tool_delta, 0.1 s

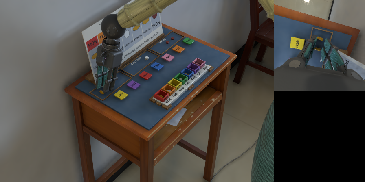R -129 1093 1270, -17 97 -19, -74 0 67, 25. Camera 1929, -1 66 75, 100 1 0

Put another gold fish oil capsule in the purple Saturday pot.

R499500503500500500500
